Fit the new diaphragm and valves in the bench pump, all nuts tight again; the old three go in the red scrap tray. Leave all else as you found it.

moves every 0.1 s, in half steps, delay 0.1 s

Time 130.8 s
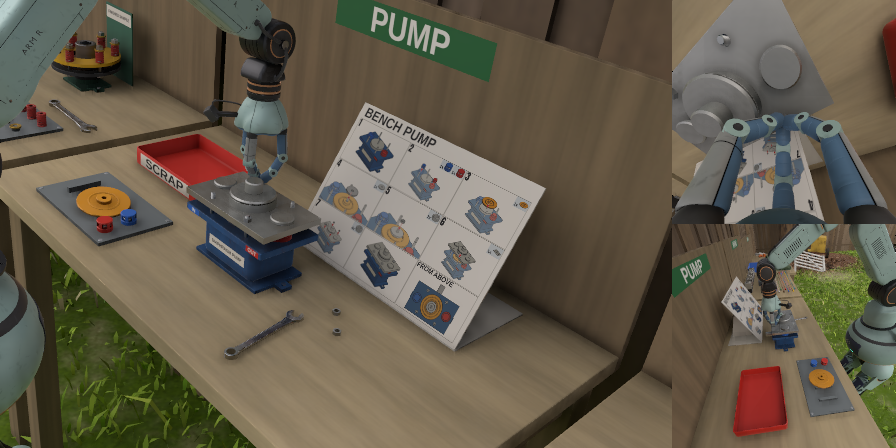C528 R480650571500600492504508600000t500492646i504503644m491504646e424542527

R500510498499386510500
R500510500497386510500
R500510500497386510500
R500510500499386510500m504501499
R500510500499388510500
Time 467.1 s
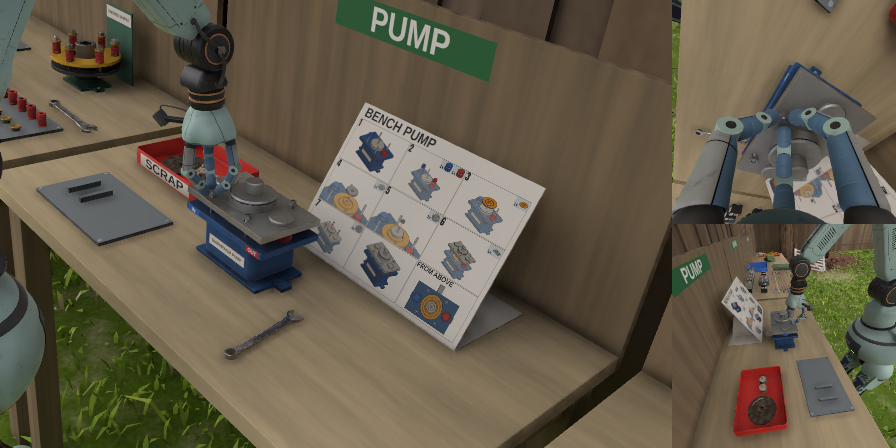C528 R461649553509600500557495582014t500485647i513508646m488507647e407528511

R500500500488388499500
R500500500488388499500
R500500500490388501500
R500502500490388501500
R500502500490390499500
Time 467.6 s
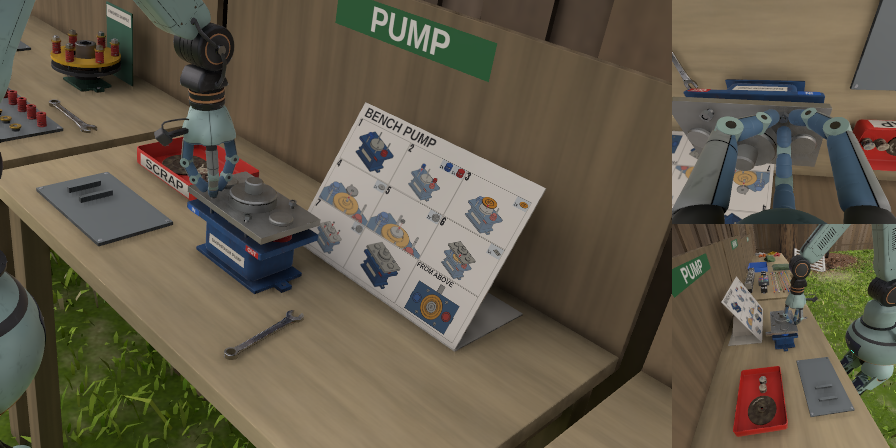C528 R461649553509600500448504585014t500485647i513508646m488507647e407528511

R500504500490390499500
R500504500488388499500
R500506500490394499500
R500508500492418501500
R502510500494448501500
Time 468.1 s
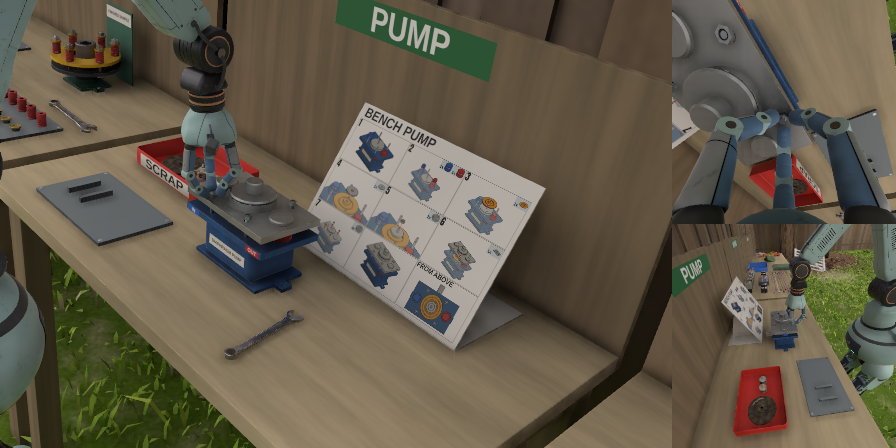C528 R461651553509600500402508518014t500485647i513508646m488507647e408528512

R502508500498474500500
hold
Ri501500501m498501501
hold
Rt500505500i498498501m503499501
R500504500500508500500i497498501
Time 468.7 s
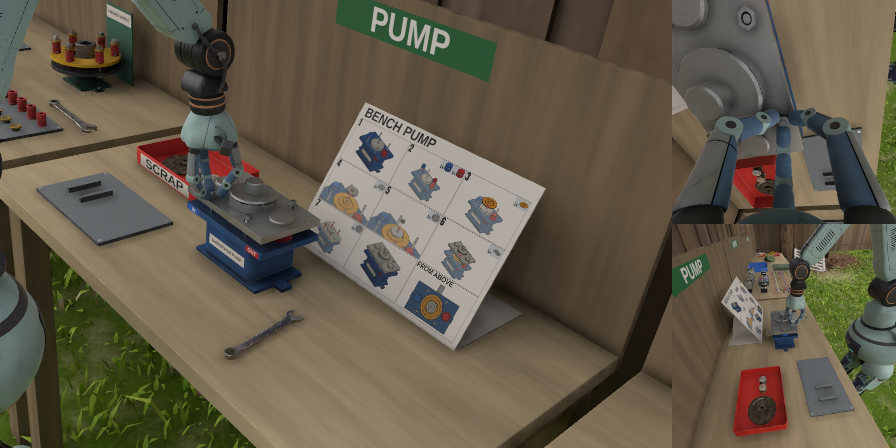C528 R461651553508600500401508506012t500485647i512507646m488506646e408528512

R500504500502518500500t500500499m504498501
R500506500502528500500t500502499i499500500m501500500
R500506500504540500500t500506497i495498497m504497497
R502506500506568499500t500508498i494498497m505497497
R502506500508598499500m504496497
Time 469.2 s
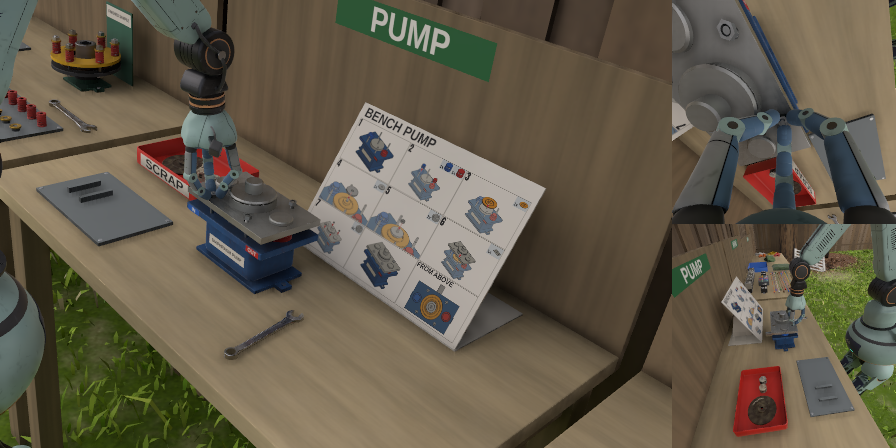C528 R461651553509600500412508547009t500487647i511506646m490506647e408528512

R500504500510612499500m505496497
R500504500510614501500m505495497
R500504500512614501500
R498504500512612501500
R498504500510614501500
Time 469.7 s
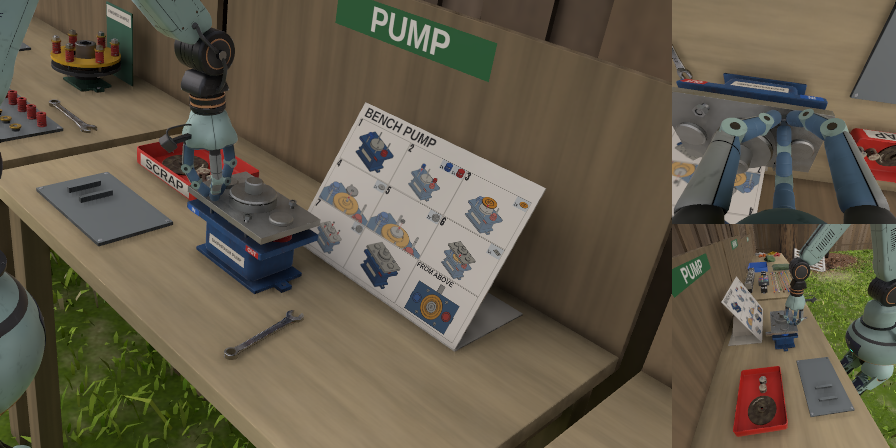C528 R461651553509600500496500600009t500488647i510507646m489506647e408528512

R498506500510616501500
R498506502510616501500
R498506502512616501500
R500506500512614499500
R500506500510614501500
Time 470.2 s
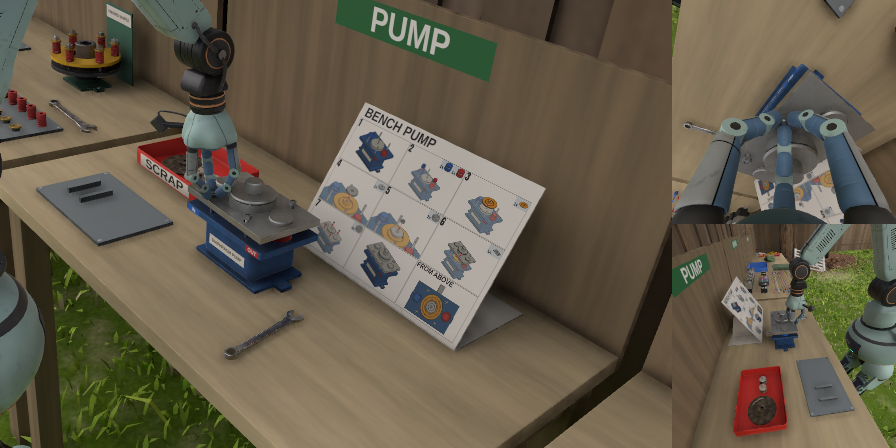C528 R461651553509600500585493553008t500489647i510507646m490506647e408528512

R500506502512614501500
R500506502512614501500
R500506502512614501500
R500506502510614499500
R500506500510616499500
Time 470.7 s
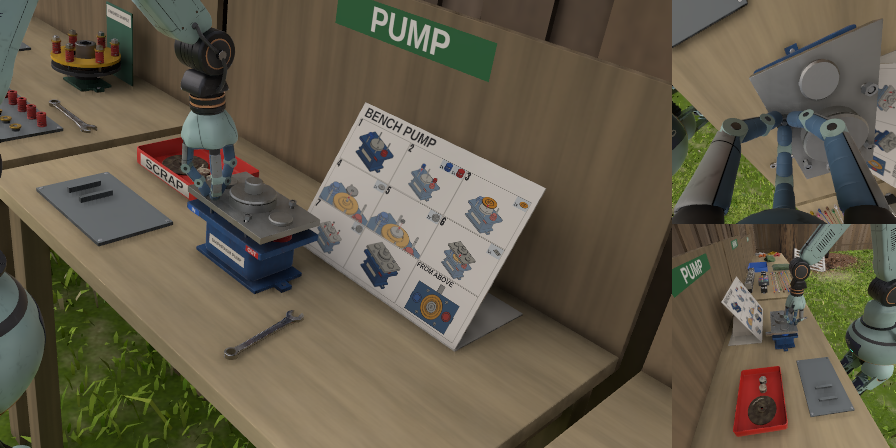C528 R461651553509600500592492463008t500489647i510507646m490507647e408528512

R500506500512614501500
R500506500512614501500
R500506500510614499500
R500506500510614499500
R500506500510614501500t500503498i494499498m504493497
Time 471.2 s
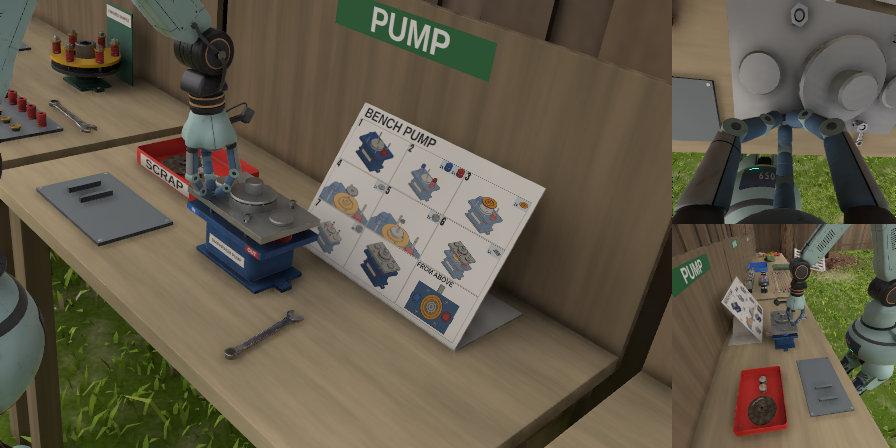C528 R461651553509600500503500400007t500489647i510506646m491507646e408528512

R500506500510614501500
R500506500510606501500
R498506502508570499500
R500506502502526500500
hold
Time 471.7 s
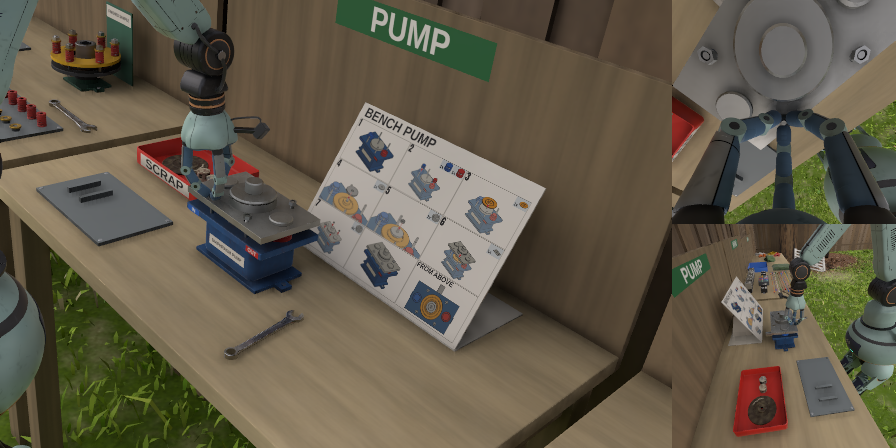C528 R461651553509600500445504416008t500487647i510506646m490505646e408529512

hold
R498498502500494500500t500504499i496500498m503496498
R498494502500482500500t500501499i499500499m501499499
R498494500496446500500t500498500i501500500m499501500
R500496500492410501500t500495501i504501501m497503501
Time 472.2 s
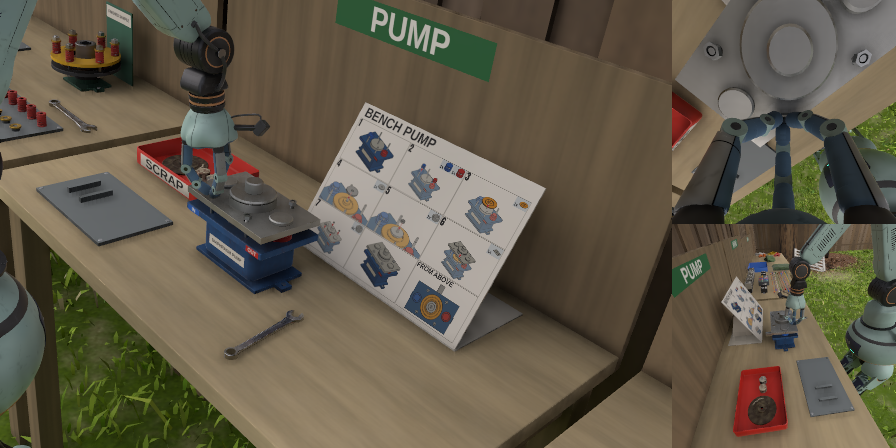C528 R461650553509600500472502404007t500488646i509506646m491505645e407528511

R500496500490394499500
R500496500490390499500t500498500m497502501
R500496500490388499500
R500498500488388501500
R500500500488388501500m499501500
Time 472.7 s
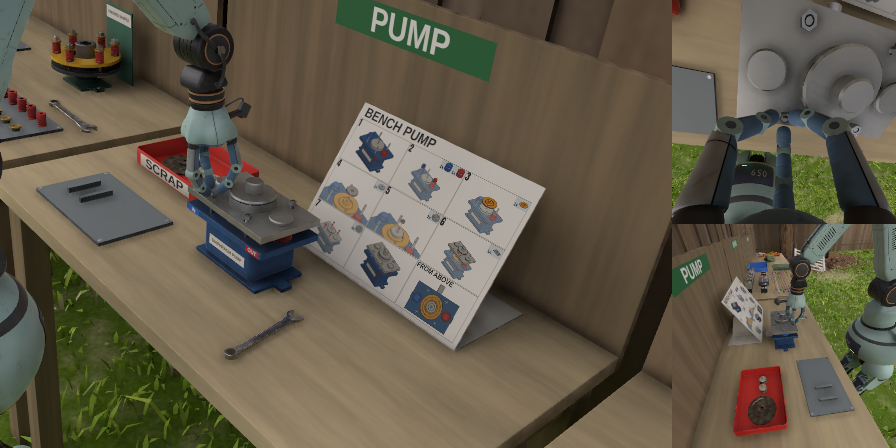C528 R461649553509600500561494421013t500485647i512507646m487507646e407528511

R500502500490390499500
R500500500490388499500i501500500
R500500500490390501500
R500500500490388501500
R500500500490388501500
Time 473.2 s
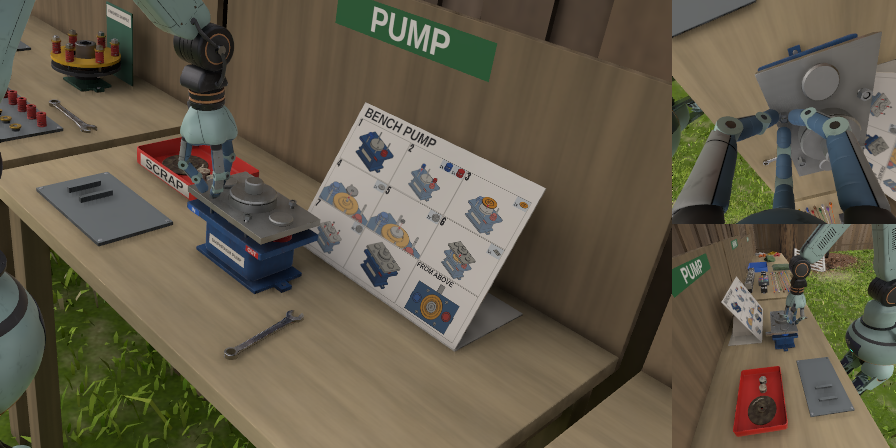C528 R461649554509600500597492523014t500485647i513507646m487508646e407528511

R500500500490388499500
R500500500490390499500
R500500500488390499500
R500500500488388499500
R500500500490388501500
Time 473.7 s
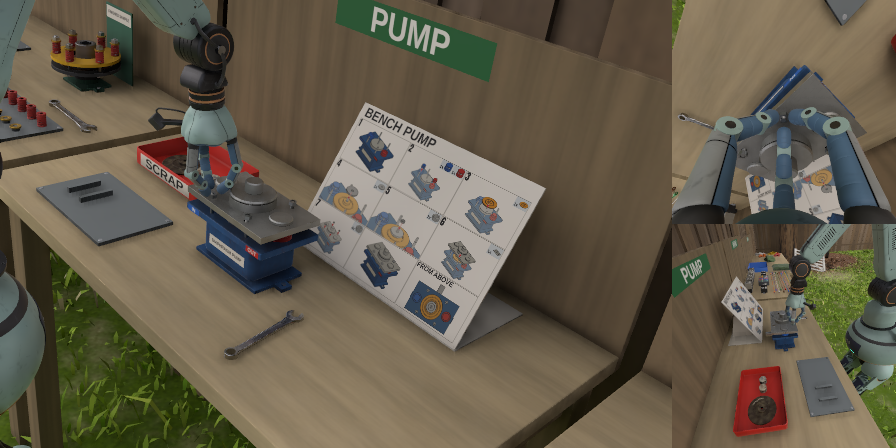C528 R461649553509600500529498596015t500485647i513507646m487508646e407528511

R500500500490388501500
R500502500490388499500
R500502500488388499500
R500502500488390499500
R500502500490390499500
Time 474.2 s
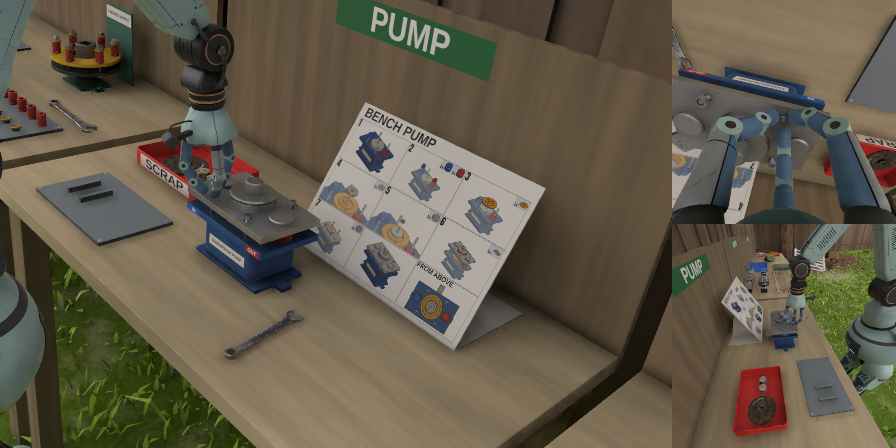C528 R461649553509600500440506579015t500485647i513507646m487508646e407528511

R500504500490390501500
R500506500490394501500
R500510500492418499500
R500510500496448498500
R500506500498476500500
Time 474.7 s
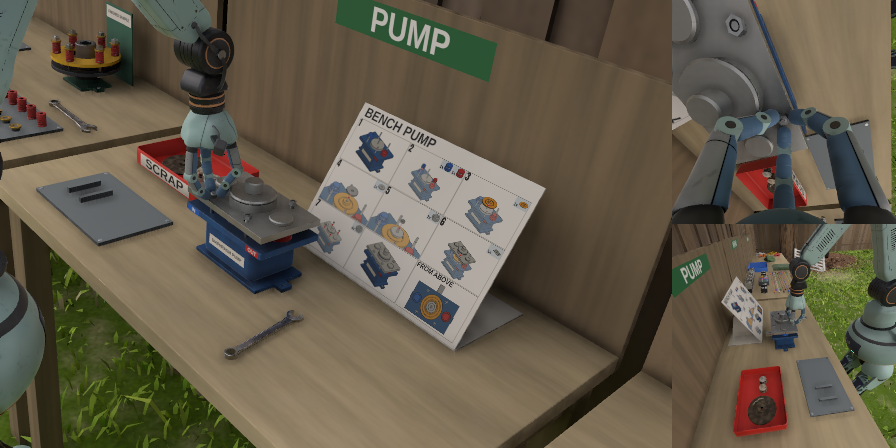C528 R461651554509600500401509508014t500485647i513507646m487507646e408528512

Ri500501501
R502504500i501501501
R502504500500500500500
Rm500501501
Ri502501501m500502501
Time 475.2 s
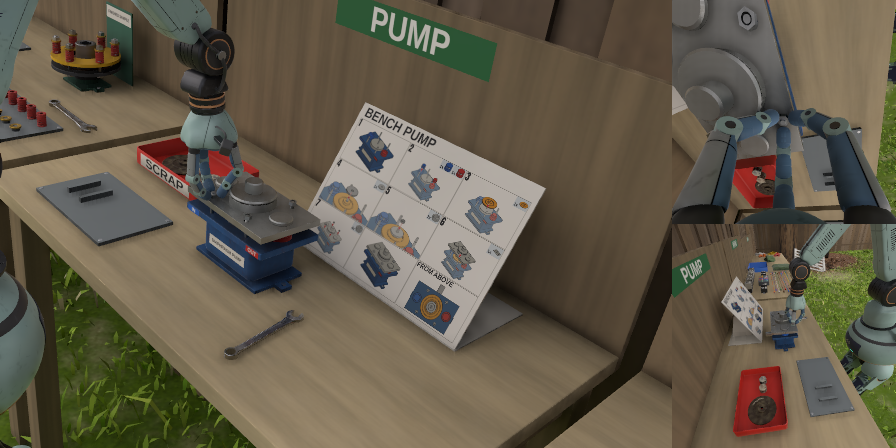C528 R461651553508600500401508505014t500485647i512508646m487507646e408529512

Rt500505500i498498501m503499501
R500504500500510500500i497498501m504499501
R500504500502518500500t500503500m504498500
R500506500502528500500t500499499i501500500m505497500
R500506500504540500500t500503499i498499499m502498499
R500506500506568499500t500507497i493497497m505496497
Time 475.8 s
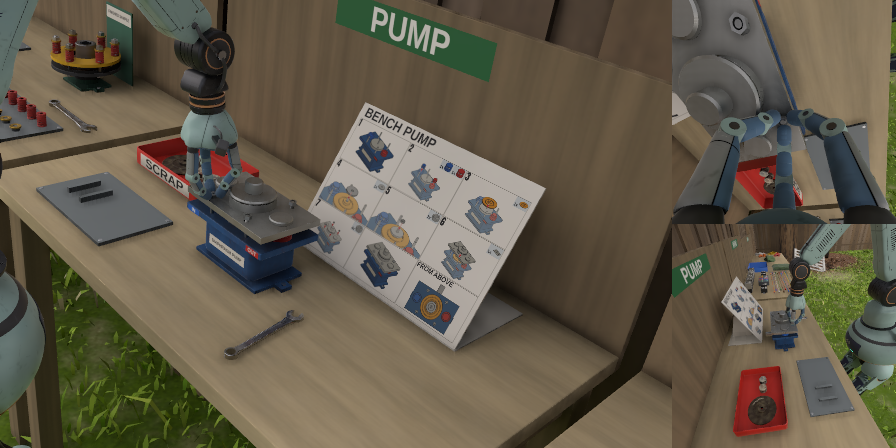C528 R461651553508600500402508521010t500486647i512506647m491506647e408528512

R502506500508598499500t500508497
R502506500510612501500i493498497
R500506500512614501500
R500506500510614499500m505496497
R500504500510616499500
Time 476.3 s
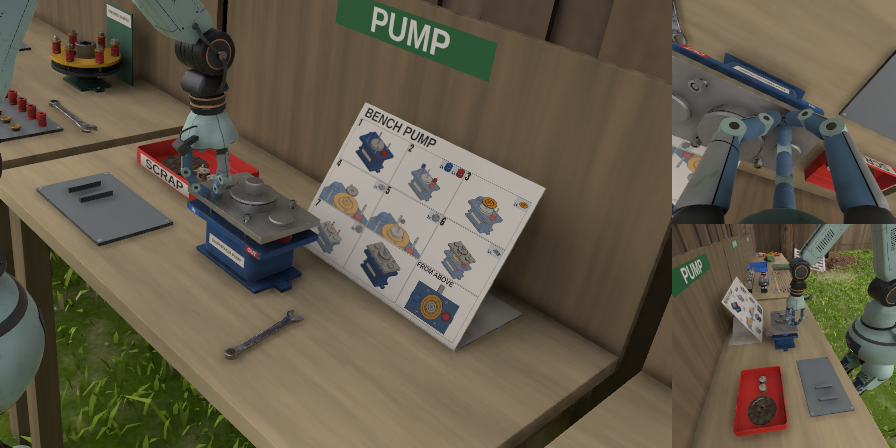C528 R461651553509600500457504590008t500487647i510506646m490506647e408529512

R500504500512614501500i496497498
R500504500512614501500
R500506500510614501500
R498506500510614501500
R498506500512614501500
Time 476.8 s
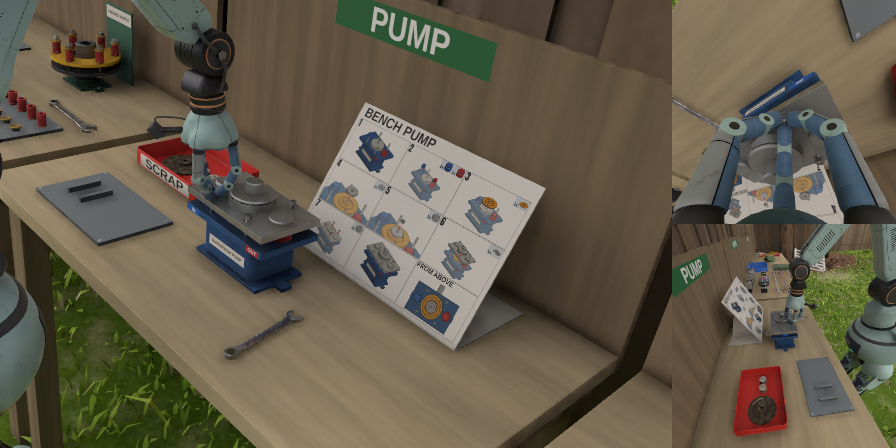C528 R461651553509600499556496583007t500488646i510506646m492507646e408528512

R500506500512614501500
R500506502510614501500
R500506502510616501500
R500506502512614499500t500503499i495496497m505494497
R500506502512614499500
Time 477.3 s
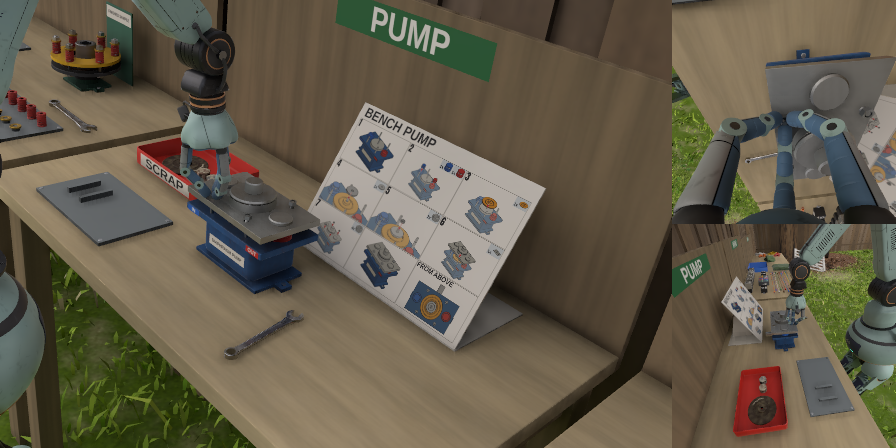C528 R461651553509600500598491483007t500489646i510506646m491507646e408528512

R500506502510614501500
R500506502510614501500
R500506500512614501500
R500506500512616499500i496499499
R500506502510614499500
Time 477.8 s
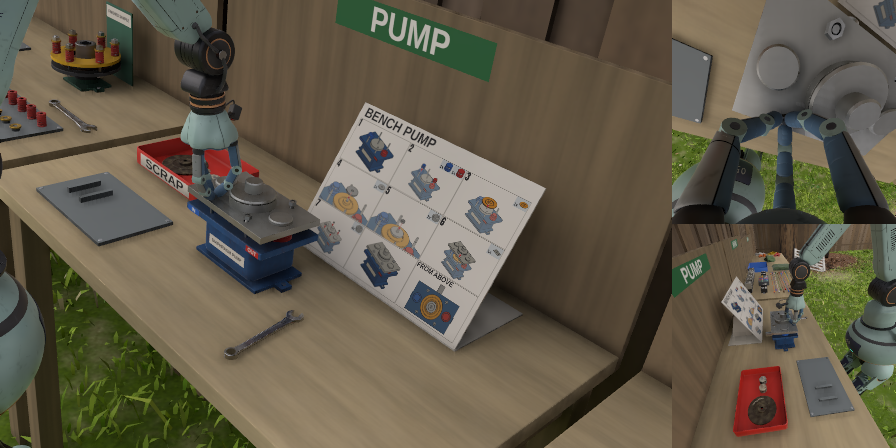C528 R461651553509600500534497406005t500489646i509504645m492506646e408528512

R500506502510614501500
R500506502512614501500t500504498i497500499m504494497
R500506500510606501500
R500506500506568499500i497501500m504494497
Rm504494497
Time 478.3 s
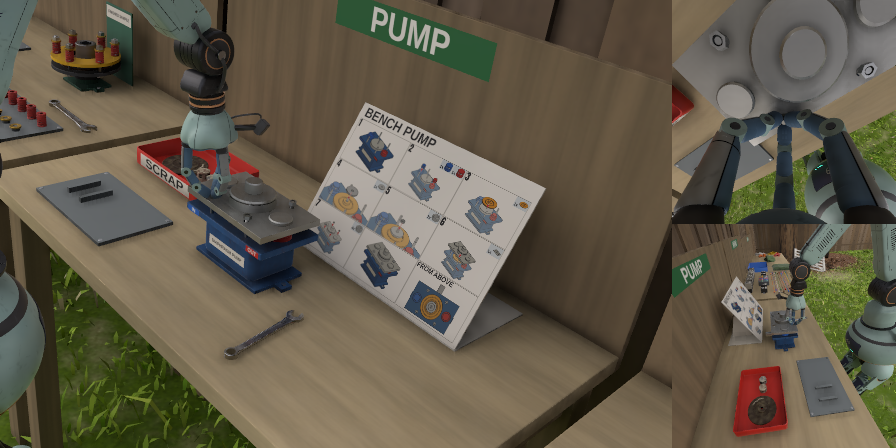C528 R461651553509600500447504415004t500489646i509504645m492505646e408528512

hold
hold
R500498502t500502500i498501500m502497499
R500488502500500502500t500501500i501500500m500501500
R500484500498484502500t500497500i502500500m497503501
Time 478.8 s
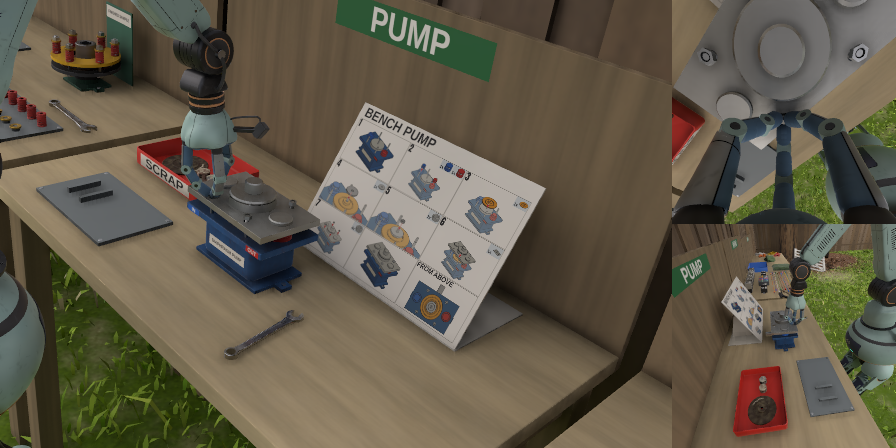C528 R461650554509600500446504416003t500490646i508505646m492504645e407528511

R500482500496462500500t500495500i504501500m495504501
R502484500494434501500i504503501
R502484500492410503500t500497501m496502501
R504484500493400505500i502502501
R506482499493398505500t500498500
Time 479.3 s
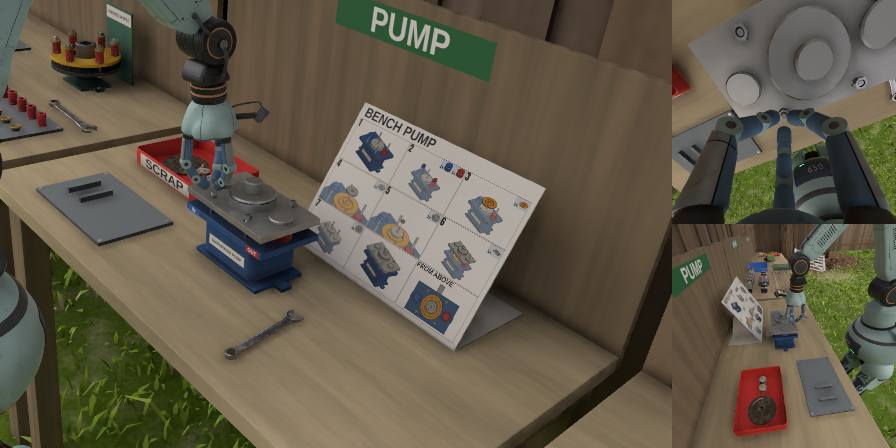C528 R462646553507600500499500400013t500485646i512507646m487508646e406527510

R510480499494398503500t500499500i501501500
R514478498494398503500i501501500
R520478500494398503500
R526480499495398505500
R532484498497398504500
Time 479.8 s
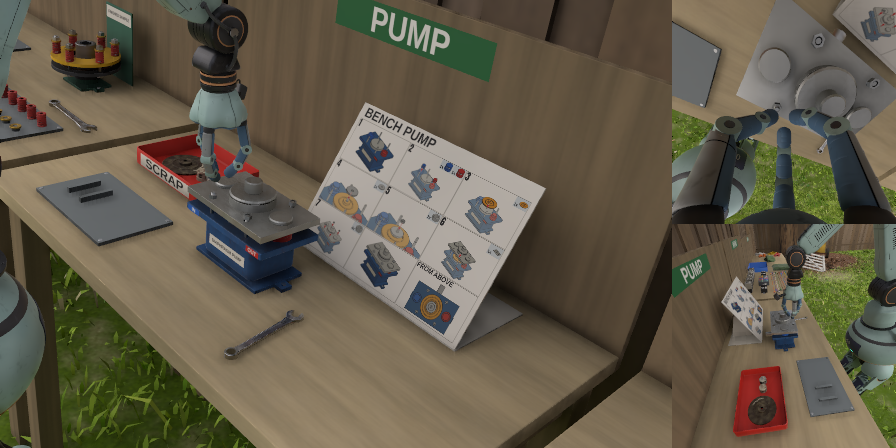C528 R466640553503600500586497449016t500484647i514508646m486508647e407527509

R536488498496396502500
R536490500496398502500
R538492499496396502500
R540496499498398502500
R538500497498398504500
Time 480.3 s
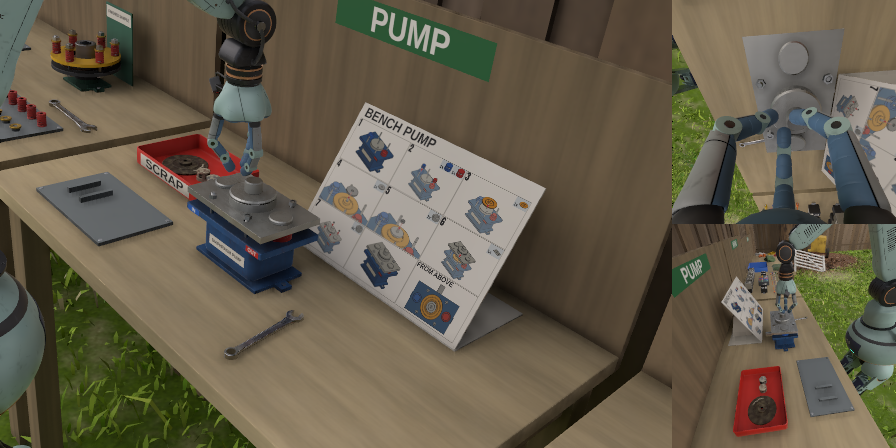C528 R476637553501600500591499541016t500484647i514508646m486508647e413530511

R538500497500396504500
R540502497500398502500
R540502499500398502500
R538504499502398502500
R538508497502398502500
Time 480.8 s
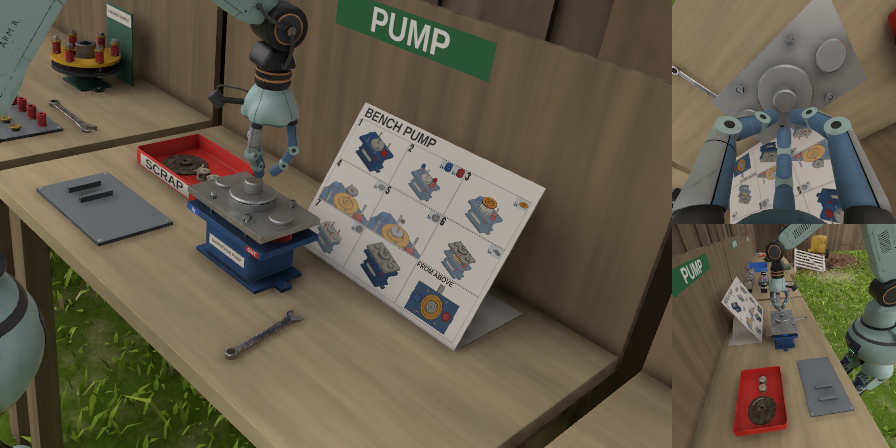C528 R487638553497600500518500598016t500484647i514508646m486508647e421535514

R536512498502398502500
R534514500502398502500
R530516498504396503500
R524520499504396503500
R518522500504396502500
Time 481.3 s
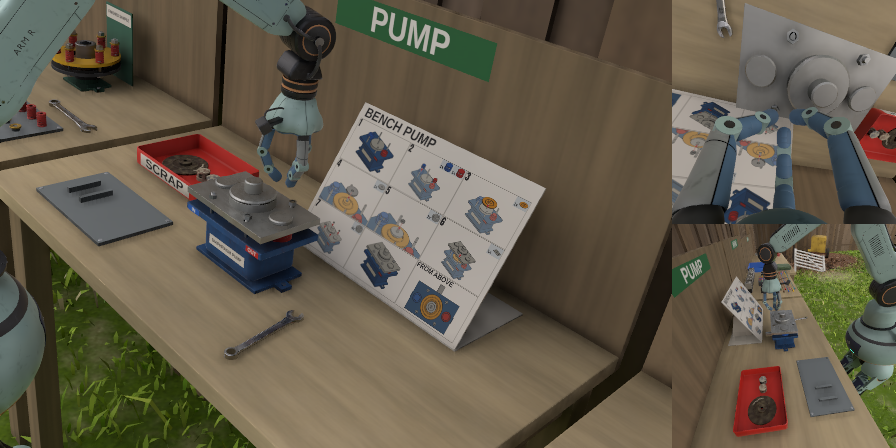C528 R495642553494600500430496571016t500484647i514508646m486508647e430540516

R512522501506398501500
R508518499508400501500
R504518500506398503500
R502516500506404503500
R500520500504440502500
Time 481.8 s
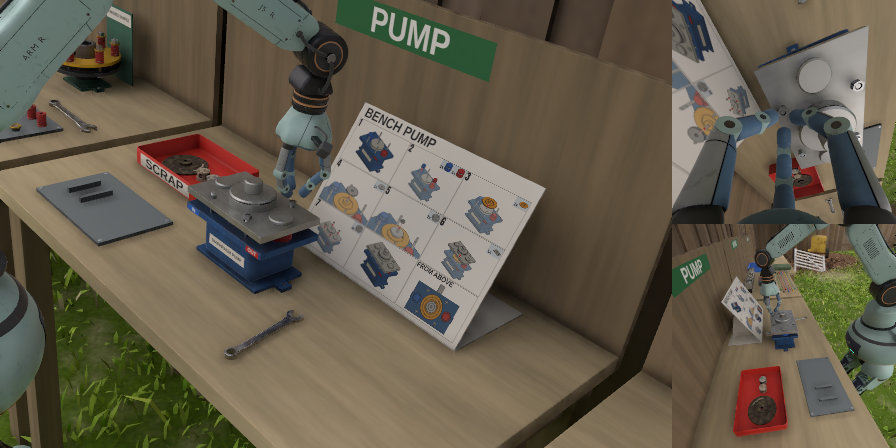C528 R497646553491600500401491493016t500484647i514508646m486508647e434544518

R500522500502480500500
R498520500
R498516500
hold
hold
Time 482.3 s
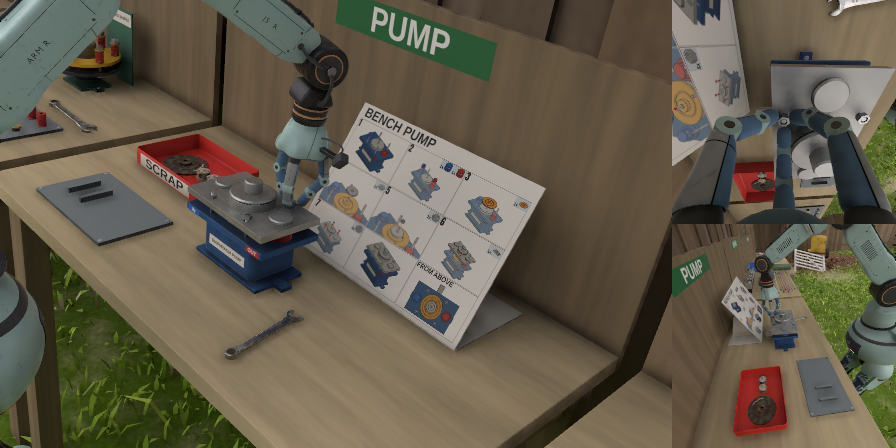C528 R497651553491600500403491476016t500484647i514508646m486508647e435545518

hold
hold
R500502500500508500500t500505500i496498500m505497500
R500502500500516500500
R500502500498526500500t500503500i496498500
R498502500496538500500i499499499m502499499
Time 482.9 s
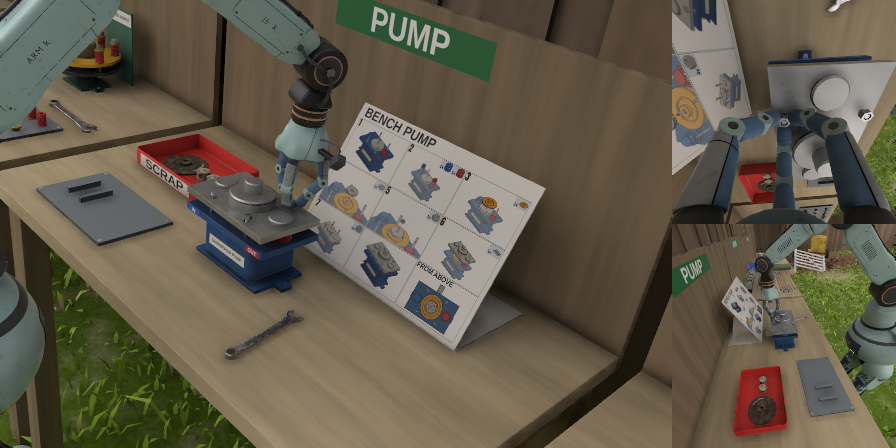C528 R497651553491600500401492487011t500487647i512507647m489507648e435545518

R498502500494566501500t500504497i495497496m506496496
R500502498492594501500t500505497i494497496
R500502498492606501500i494498497
R500500498492608501500i495498498
R498500498490610501500
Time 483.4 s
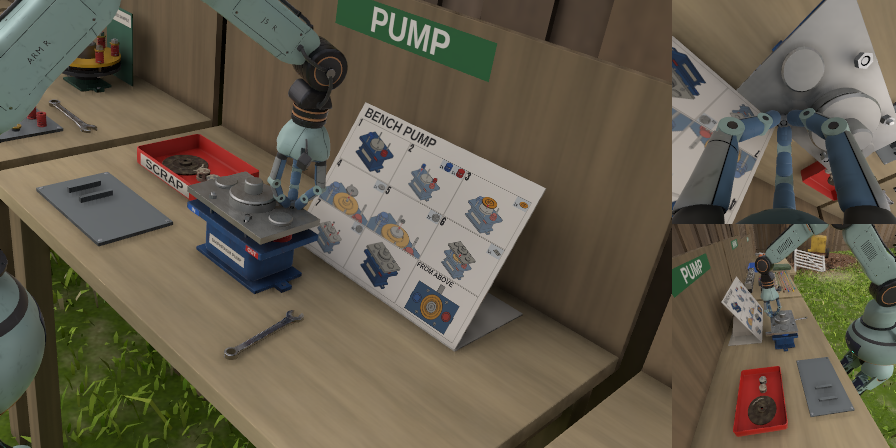C528 R497651553491600501423493564009t500487646i511506646m490506647e435545518

R498500500490610501500
R498502500492608501500i495501499m505495497
R498502500492610499500i495503499m505494497
R500502500490608499500
R500502500490608501500i496499498
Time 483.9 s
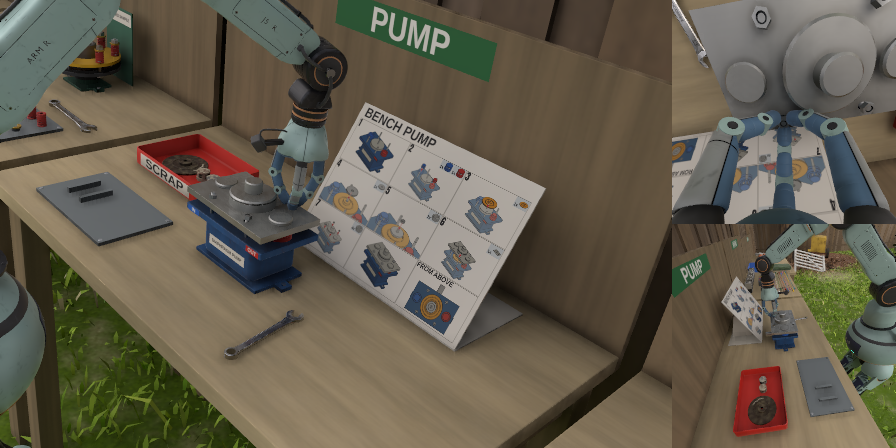C528 R497651553491600500514501599009t500487646i510506646m489507647e435545518

R500502500492608501500
R500502500492610501500
R498500500492610501500
R498500500492608501500
R498502500490608501500
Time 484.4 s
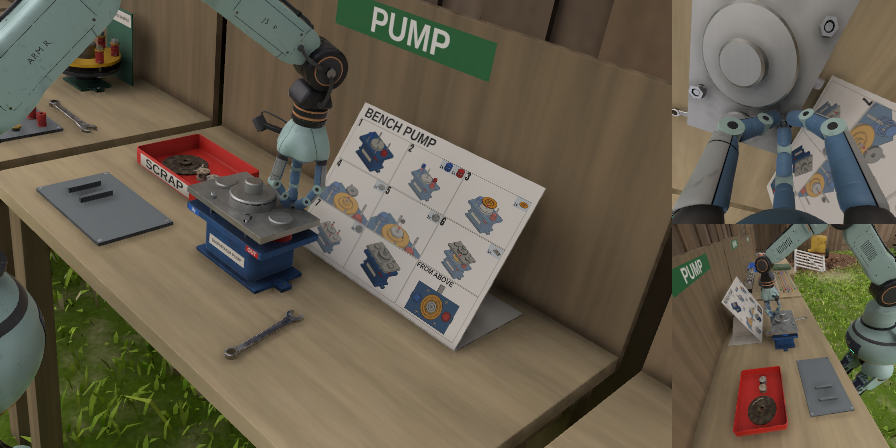C528 R497651553491600501592508539009t500487646i511506646m489507647e435545518

R498502500490606501500
R498502500492608499500
R498502500492608499500
R498500500492608501500t500504499m505493497
R500500500492608501500
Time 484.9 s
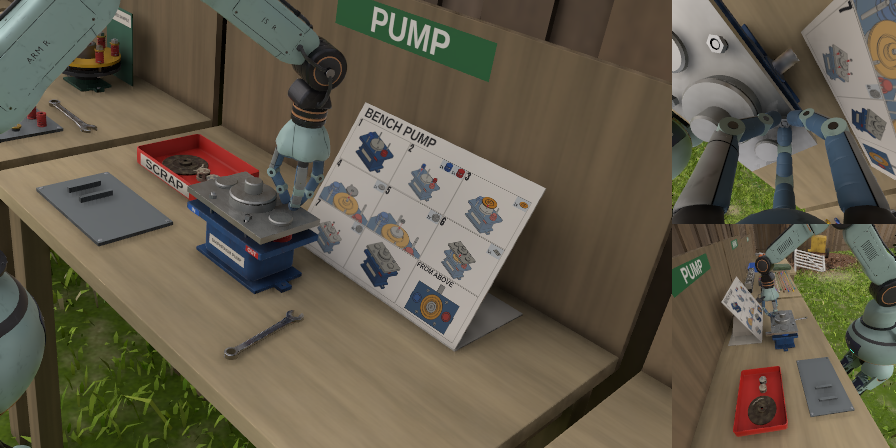C528 R497651553492600500582507443009t500488646i511506646m489507647e435545518

R500500500492608501500
R498500500492608501500
R498502500492610501500
R498502500490608501500
R498500500490608501500
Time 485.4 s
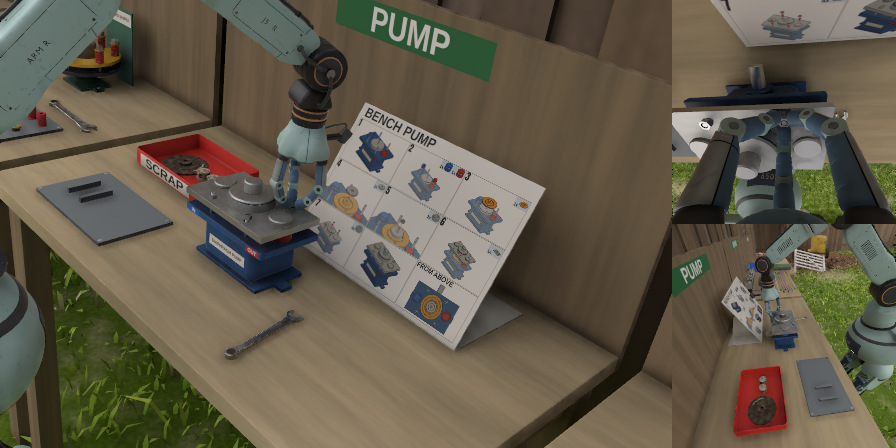C528 R497651552491600500495500400009t500487647i511506646m490506647e435545518

R500500500492608501500
R500502500492610499500i494500498m505494496
R498502502492602499500
R498502502494564501500
hold
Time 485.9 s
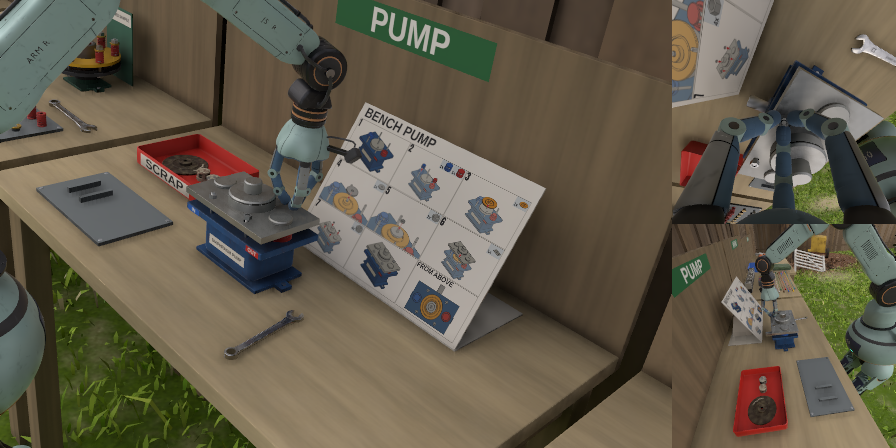C528 R497651553491600500420493440009t500487647i511507646m490505646e435545518

R500502500500504500500
hold
hold
R500496500500492500500t500503499i496499499m504497498
R500490500500478500500t500501499i499500499m501499499
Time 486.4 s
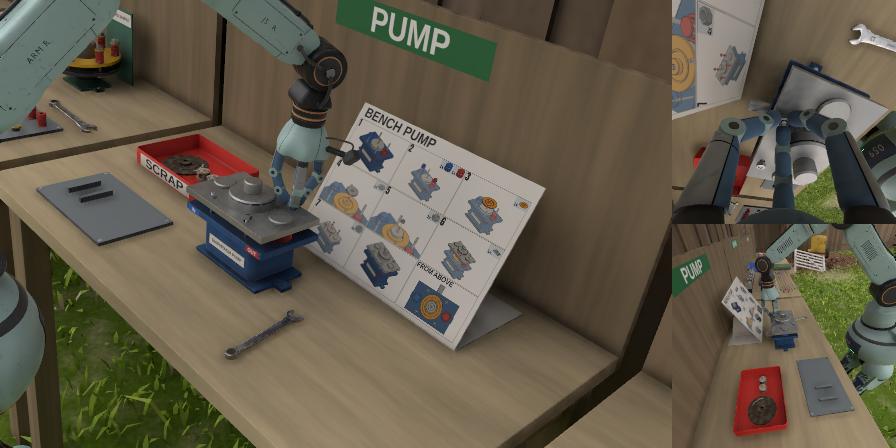C528 R497651553491600500420493440009t500487647i511507646m489505646e435545518

R500490500504444500500t500499500i501500500m499501500
R500492500508408499500t500498500i503501500m498502500
R500496500508392501500i502501501
R500496500508390501500t500498500m498502500
R500498500510388499500i501500500
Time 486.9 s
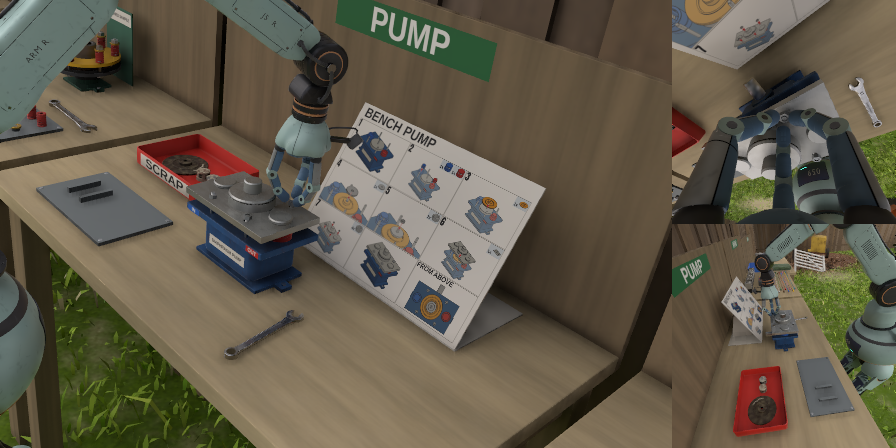C528 R497649553491600500497500400013t500485647i512508647m487506646e434545518

R500498500510388499500
R500500500508388499500
R502500500508390499500
R502500500508388501500
R500500500508390501500
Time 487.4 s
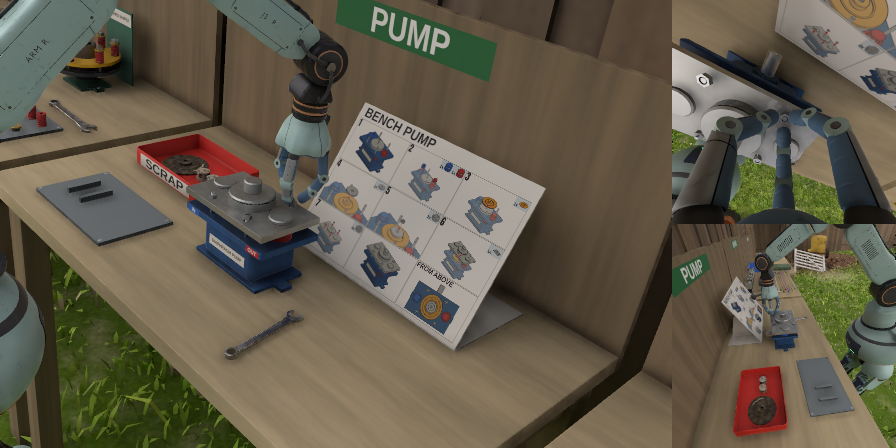C528 R497649553491600500585507448014t500485647i513508646m487507646e434544518

R500500500510390501500
R500500500510390499500
R500500500510390499500
R500500500508388499500
R500500500508390499500
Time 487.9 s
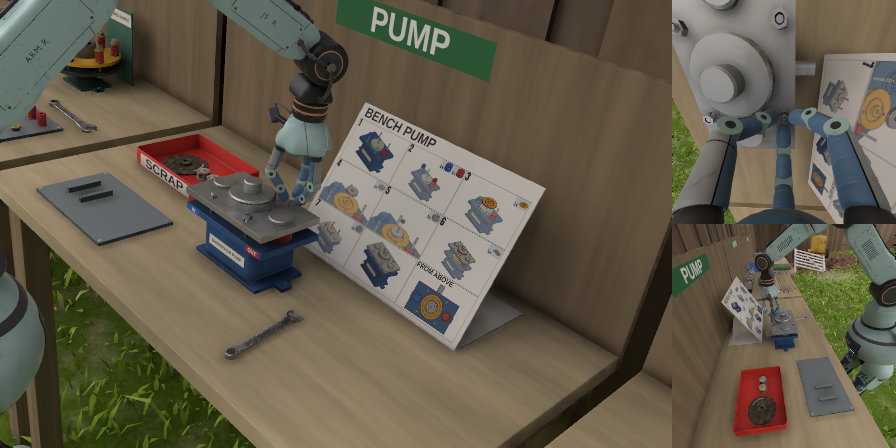C528 R497649553492600500587507548014t500485647i513508646m487507646e434544518

R500500500508390501500
R500500500508388501500
R500500500508388499500
R500500500510388499500
R500502500510388501500
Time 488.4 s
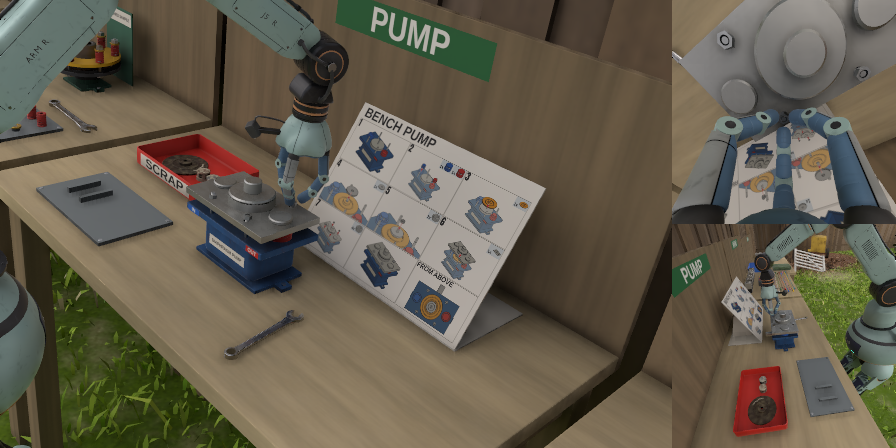C528 R497649553491600501502500600014t500485647i513508646m487507646e434544518

R500502500508390499500
R500504500508388499500
R498504500508388499500
R498506500508392499500
R500508500506420499500
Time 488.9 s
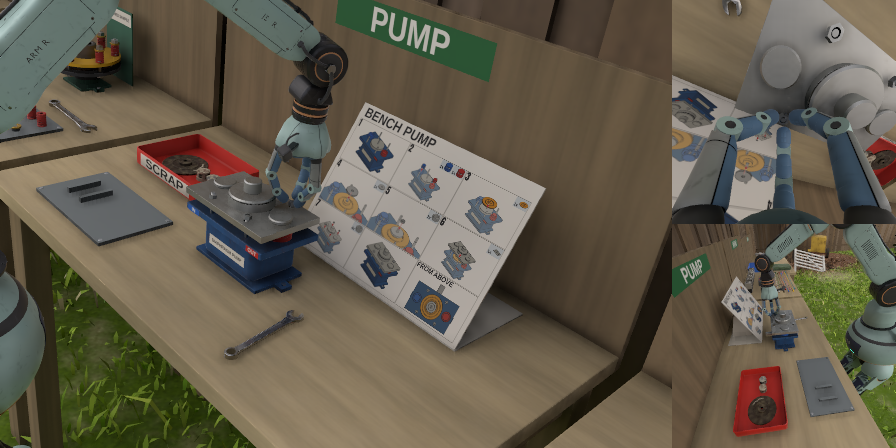C528 R497650553492600500422493562014t500485647i513508646m487507646e434545518

R500510500504448502500
R500508500502474500500
hold
hold
hold
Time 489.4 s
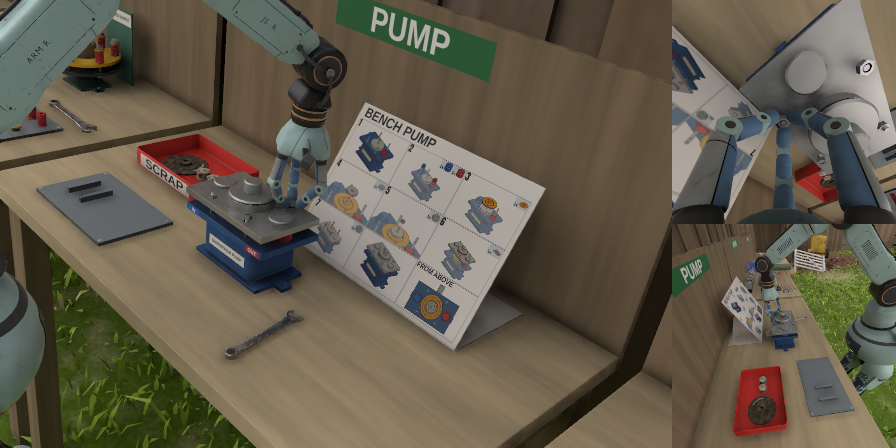C528 R497651553492600500409492541014t500485646i513508646m487507646e435545518

R500502500500508502500t500504500i496498500m504498500
R500502500500516502500
R500502500498526500500t500500501
R498502500496540500500t500501499i499499499m501499499
R498502500494568501500t500504498i494497497m505496497
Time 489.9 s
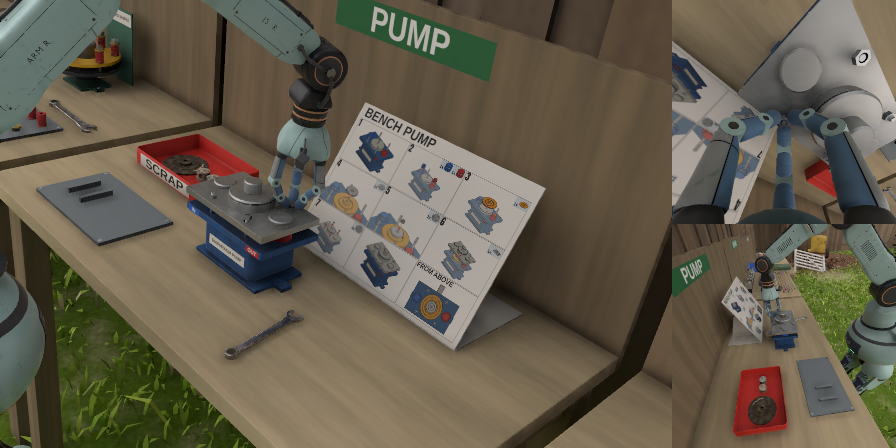C528 R497651553491600500423493563011t500486647i511506647m489506647e435545518

R500502500492596501500i495497497m505497497
R500502500492608501500t500505498
R498502500492612501500i495499498
R498504500490612501500
R500502500490612501500
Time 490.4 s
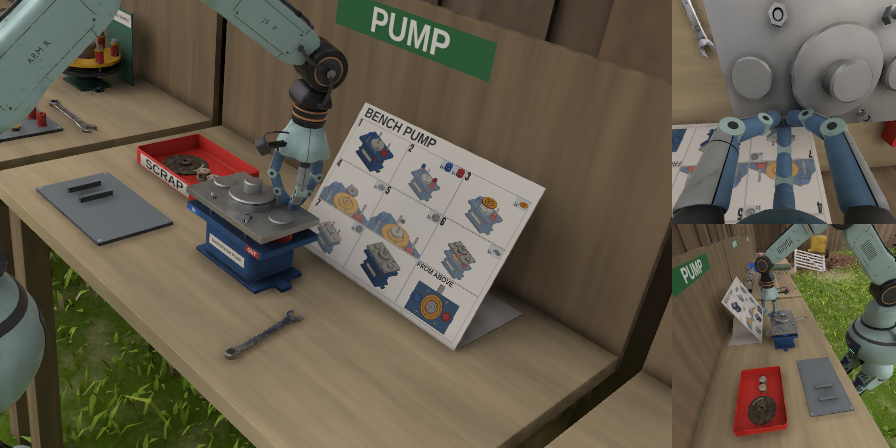C528 R497651553491600500502500600009t500487646i511506646m489507646e435545518

R498502500490612499500m505495497
R498502500490612499500
R498502500492612501500
R500502500492612501500
R498502500492612501500
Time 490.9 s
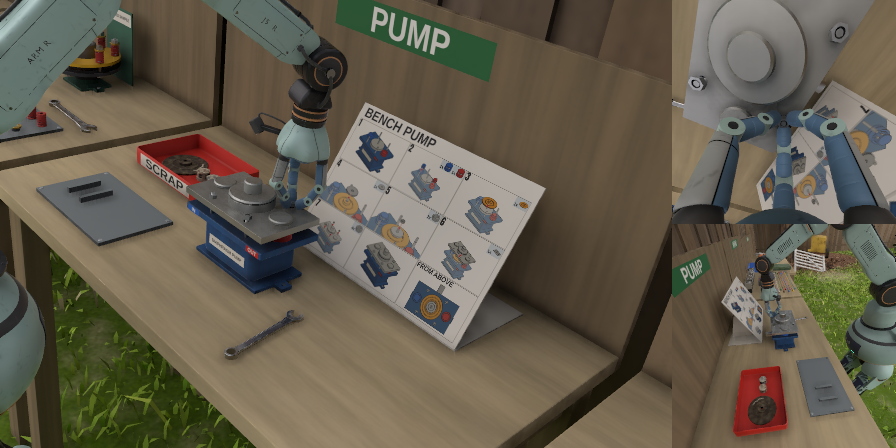C528 R497651553491600500592508539009t500487646i510506646m489506646e435545518

R498500500492610501500
R498500500490612501500
R498502500490612501500
R498502500492614501500
R498502500492612501500
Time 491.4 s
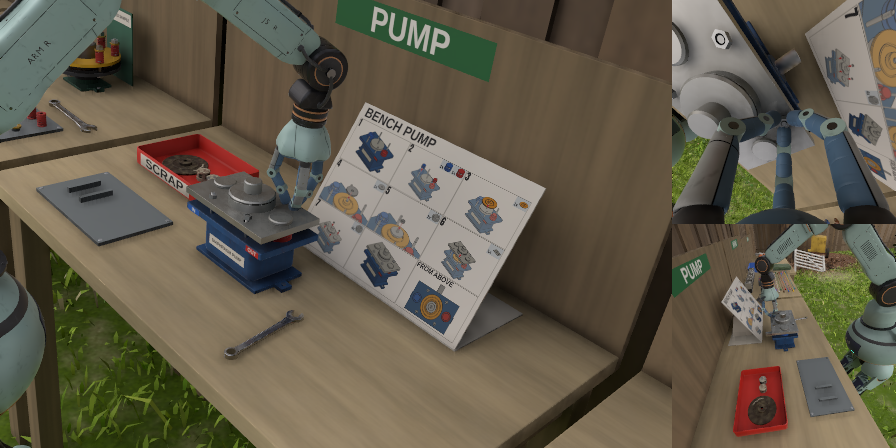C528 R497651553491600500585508448009t500488646i511506646m489507646e435545518

R498502500490612501500
R498502500490610501500
R498502500490612501500
R498502500490612501500
R498502500490612499500i494500497m504495497
